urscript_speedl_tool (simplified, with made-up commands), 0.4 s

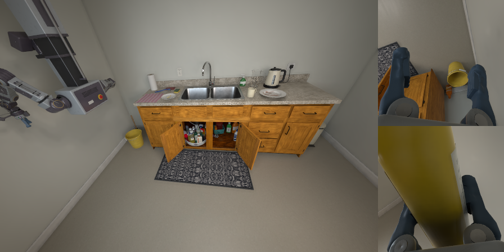R -1305 488 1269, -77 3 -64, -64 3 77, 47. L -1344 457 840, 0 100 0, -71 0 70, 72. Base. Camera 1567, -5 58 81, 100 9 0

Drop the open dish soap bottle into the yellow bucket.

right: speedl(in_tool([-0.195, 0.098, -0.151, -0.71, -0.21, 0.25]), a=5)
right: rq_move(122)
left: speedl(in_tool([0.000, 0.000, 0.000, 0.00, 0.00, 0.00]), a=5)
left: rq_move(1)
set_base([0.000, 0.000, 0.000])
